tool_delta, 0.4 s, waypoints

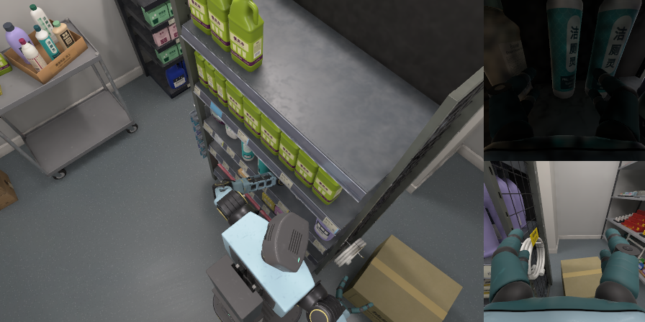R 423 1549 219, 77 0 64, 64 0 -77, 112, tips 19 -67 131, 19 67 130, -19 67 130, -19 -67 131. L 325 1560 861, 87 0 49, 49 -1 -87, 81, tips 18 49 131, 19 -48 131, -19 -49 131, -19 48 131. Base. Camera 1655, -3 88 48, 100 3 0

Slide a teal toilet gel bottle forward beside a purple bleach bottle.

R500500500t500499500i500500500r500500500 L500499604500500500501t500500500i500500500m500500500r500500500 B500500500
